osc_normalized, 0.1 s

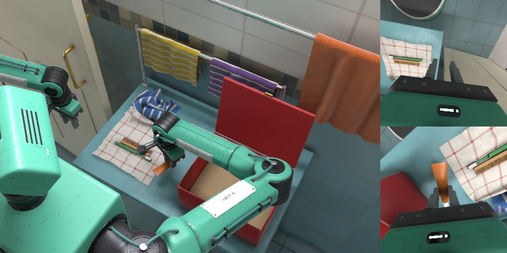R 490 -17 71, 0 1 -100, 33 94 0, 24. L 398 320 164, -1 1 -100, -1 100 1, 33. Base. Camera -87 -480 1328, 48 31 -82, 53 -85 -1

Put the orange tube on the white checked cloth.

[0.007, 0.051, 0.009, -0.001, 0.001, -0.106, 0.62, 0.000, 0.000, 0.000, 0.000, 0.000, 0.000, 0.41, 0.000, 0.000, 0.000]
